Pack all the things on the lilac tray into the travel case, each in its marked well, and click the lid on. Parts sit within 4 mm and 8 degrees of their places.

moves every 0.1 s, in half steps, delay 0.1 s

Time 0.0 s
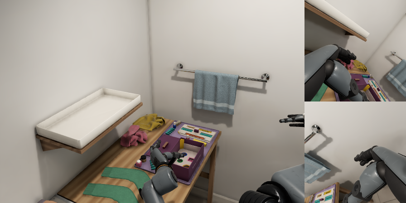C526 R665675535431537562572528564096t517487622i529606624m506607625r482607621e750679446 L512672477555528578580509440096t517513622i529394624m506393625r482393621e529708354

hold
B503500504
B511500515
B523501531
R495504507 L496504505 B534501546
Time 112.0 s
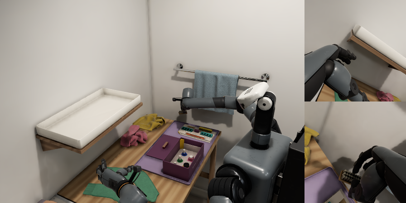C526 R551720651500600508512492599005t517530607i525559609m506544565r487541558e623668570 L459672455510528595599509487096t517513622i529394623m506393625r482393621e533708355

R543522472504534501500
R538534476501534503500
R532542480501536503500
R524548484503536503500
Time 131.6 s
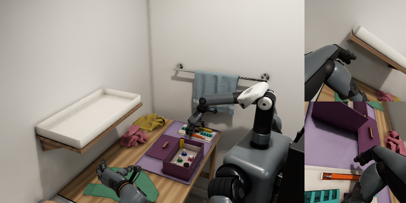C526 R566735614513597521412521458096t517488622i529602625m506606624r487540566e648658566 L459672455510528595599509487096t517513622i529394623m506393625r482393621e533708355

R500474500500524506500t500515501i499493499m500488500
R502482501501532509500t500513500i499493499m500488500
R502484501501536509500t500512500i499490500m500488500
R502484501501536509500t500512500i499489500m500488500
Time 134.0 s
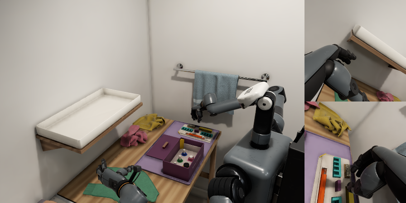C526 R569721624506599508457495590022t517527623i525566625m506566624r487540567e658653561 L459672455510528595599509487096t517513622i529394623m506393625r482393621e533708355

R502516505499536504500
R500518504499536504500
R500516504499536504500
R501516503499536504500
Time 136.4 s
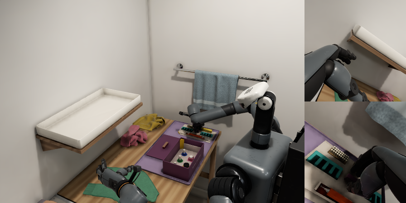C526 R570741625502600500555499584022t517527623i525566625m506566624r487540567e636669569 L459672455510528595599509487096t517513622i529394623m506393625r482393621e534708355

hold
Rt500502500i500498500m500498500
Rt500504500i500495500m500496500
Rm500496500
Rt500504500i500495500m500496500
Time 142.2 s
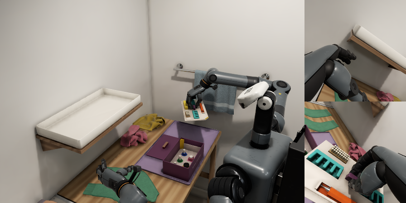C526 R558683597501600502400501499007t517534623i524557625m506557624r487542557e660644557 L459672455510528595599509487096t517513622i529394623m506393625r482393621e534708355

R487488467501462498500
R487490467499464497500
R486490466498464499500
R486490466500462500500
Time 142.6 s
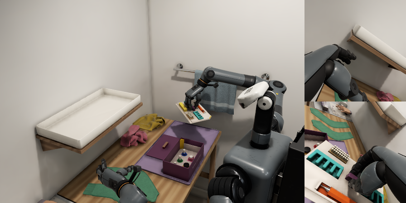C526 R555680590502600502404502471007t517534623i524557625m506557624r487542557e655645560 L459672455510528595599509487096t517513622i529394623m506393625r482393621e534708355

R487492467501462498500t503518494r500501500
R488496465501464498500
R486498464501464498500
R486498464501462498500
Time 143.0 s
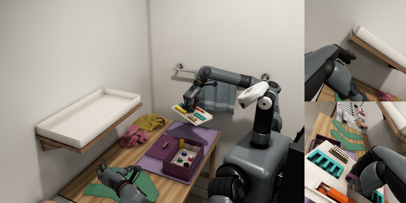C526 R552679583501600503416503445007t517534623i524557625m506557624r486543557e650646563 L459672455510528595599509487096t517513622i529394623m506393625r482393621e534708355

R486500464500462500500e468500511
R487502467498464499500
R487502467499464497500
R488504465501464498500
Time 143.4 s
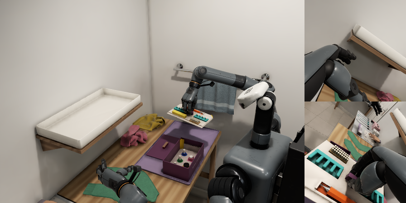C526 R549679575501600503435503424007t517534623i524557625m506557624r486543557e643647565 L459672455510528595599509487096t517513622i529394623m506393625r482393621e533708355

R486506464501462498500
R486508466501462498500
R487510467501464498500
R489512468500464500500
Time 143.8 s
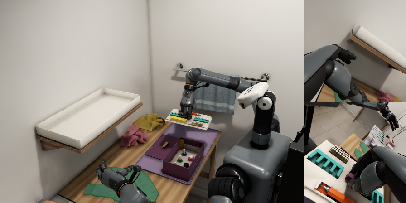C526 R546681568502600503460504409007t517534623i524557625m506557624r486543557e635649568 L459672455510528595599509487096t517513622i529394623m506393625r482393621e533708355

R488514470500462500500
R488516470501462498500e464504503
R488516470499464497500
R488518470499464497500
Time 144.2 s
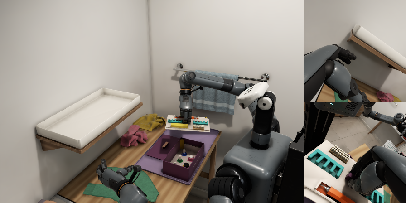C526 R543685561501600504487504401007t517534623i524557625m506557624r486543557e627651569 L459672455510528595599509487096t517513622i529394623m506393625r482393621e533708355

R490522472501464498500
R491524475501462498500
R491524475501462498500
R491526475501464498500
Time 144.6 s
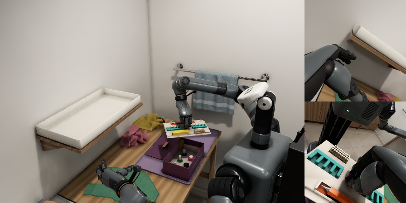C526 R541690555501600504516503401007t517534623i524557625m506557624r486543557e619654569 L459672455510528595599509487096t517513622i529394623m506393625r482393621e533708355

R492528477501464498500e465506497
R493528480501462498500
R494528483501462498500
R495532485501464498500e470502494
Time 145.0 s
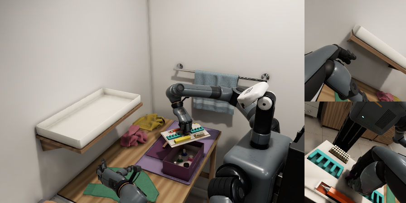C526 R539696550502600504543503410007t517534623i524557625m506557624r486543557e611656569 L459672455510528595599509487096t517513622i529394623m506393625r482393621e533708355

R494534487501464498500e473484491
R496532488501462498500e474474490
R498532488501462498500e474476490
R497534490501464498500e477476488
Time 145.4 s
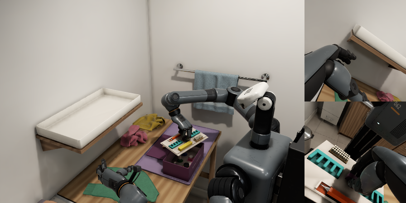C526 R538704548502600505567503426007t517534623i524557625m506557624r486543557e605654567 L459672455510528595599509487096t517513622i529394623m506393625r482393621e533708355

R498534495501464498500e475478488
R499532497501466498500e478484489
R501532498500472500500e483494493
R501534498500482500500e489500496
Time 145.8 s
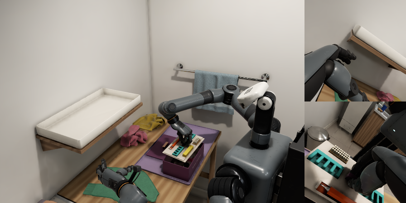C526 R538711546502600505584501446007t517534623i524557625m506557624r486543557e599650564 L459672455510528595599509487096t517513622i529394623m506393625r482393621e533708355

R501526498e492508499
R502510501500498500500e497508501
hold
hold
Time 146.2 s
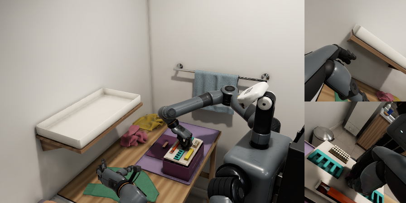C526 R538716546501600505587501451007t517534623i524557625m506557624r486543557e598651564 L459672455510528595599509487096t517513622i529394623m506393625r482393621e533708355

hold
hold
R500504500
R498508499503498499500
R498510499
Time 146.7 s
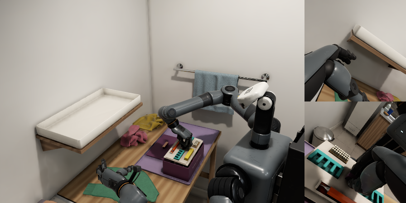C526 R538716546501600505587501451007t517534623i524557625m506557624r486543557e598651564 L459672455510528595599509487096t517513622i529394623m506393625r482393621e533708355

R501510498
R502506494
R504502491
R503502493497500501500
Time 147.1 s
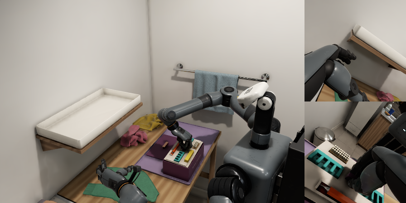C526 R538718546502600506588501452007t517534623i524557625m506557624r486543557e597652564 L459672455510528595599509487096t517513622i529394623m506393625r482393621e533708355

R501506498496500499500
R499508502494500498500
R499508502494500498500
R499508502494500498500
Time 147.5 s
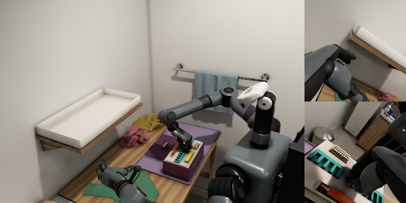C526 R538720545503600504588499452007t517534623i524557625m506557624r486543557e597653564 L459672455510528595599509487096t517513622i529394623m506393625r482393621e533708355

R499512504497500497500
R499518504499500497500
R499524502
R500526500e496504499
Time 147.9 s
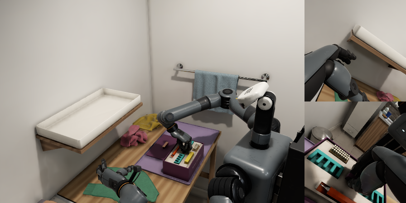C526 R538723546505600501587496452007t517534623i524557625m506557624r486543557e595656564 L459672455510528595599509487096t517513622i529394623m506393625r482393621e533708355

R500524500
R500512500
hold
hold
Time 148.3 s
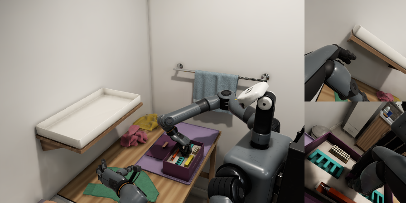C526 R538728546505600501587496452007t517534623i524557625m506557624r486543557e595657564 L459672455510528595599509487096t517513622i529394623m506393625r482393621e533708355

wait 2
R500500500t501509497i500494498m500496498
Rt499500500i500499500m500499500
Rt500499500i500501500m500501500
Rt500499500i500502500m500502500
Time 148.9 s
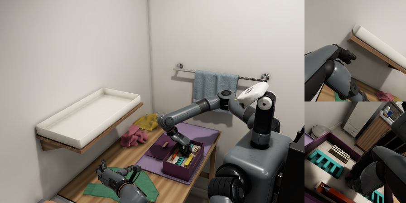C526 R538728546505600501587496452009t517532623i524558625m506558624r486543557e595657564 L459672455510528595599509487096t517513622i529394623m506393625r482393621e534708355

Rt500498500i500502500m500502500
Rt500498500i500503500m500503500
Rt500496500i501506500m500505500r500499504
Rt500498500m500505500r500498506
Rr500497507
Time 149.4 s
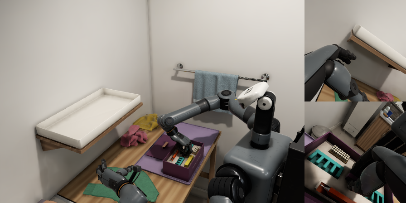C526 R538728546505600501587496452017t517529624i525563625m506562624r487542558e595657564 L459672455510528595599509487096t517513622i529394623m506393625r482393621e534708355

Rr500498506
R500496500500502500500r500499504
R499488504500508500500r500500503
R497478507500516500500
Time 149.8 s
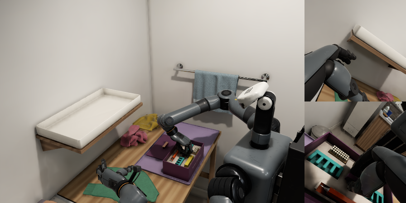C526 R538727546505600501587496451020t517529624i525565625m506565624r487540565e595657564 L459672455510528595599509487096t517513622i529394623m506393625r482393621e534708355

R494468510500522500500
R493466512500526500500
R493466512502526501500
R494472509502520501500
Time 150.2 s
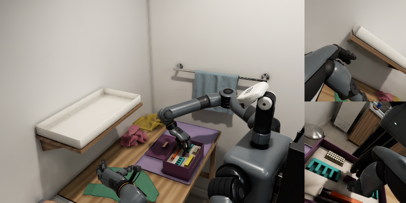C526 R536721548505600501577497436020t517529624i525565625m506565624r487540567e596655564 L459672455510528595599509487096t517513622i529394623m506393625r482393621e534708355

R497478507499514502500
R498488506500510500500
R499496502500504500500
hold
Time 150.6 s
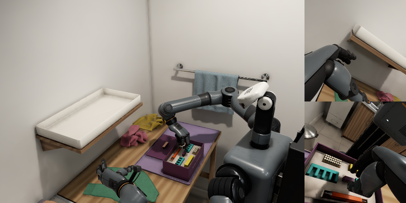C526 R535717550504600501570497429020t517529624i525565625m506565624r487540567e598653565 L459672455510528595599509487096t517513622i529394623m506393625r482393621e533708355

hold
R500488500500506500500
R500478500500514500500t500497500i500502499m500503500
R499470502500524500500i500503499m500504500e513480501
R499468504500530500500t500497500i500503500
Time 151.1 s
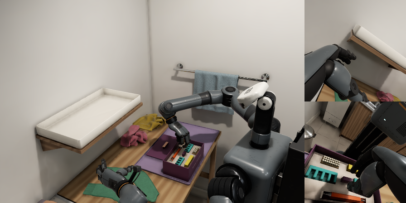C526 R535714550504600501567498426021t517528624i525565625m506565624r487540567e599652565 L459672455510528595599509487096t517513622i529394623m506393625r482393621e534708355

R496464505502534501500
R497464507502536501500
R496466511500536500500
R492466514499536502500
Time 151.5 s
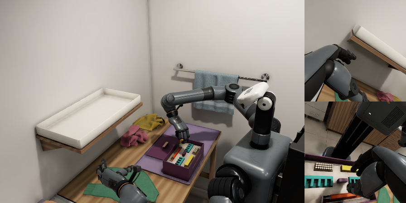C526 R535707551504600501546499411027t517525624i525569625m506569624r487540567e604648565 L459672455510528595599509487096t517513622i529394623m506393625r482393621e533708355

R490468515501536503500e519482501
R489470517502536501500e515482500
R487472521500536500500e515486500
R487476523500536500500
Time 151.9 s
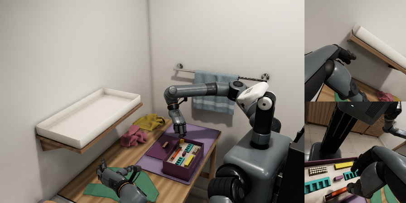C526 R532700554504600501520500402027t517525624i525568625m506569624r487540567e608645566 L459672455510528595599509487096t517513622i529394623m506393625r482393621e533708355

R485480526500536500500
R484484528500536500500
R484488530502536501500
R481492531501536503500
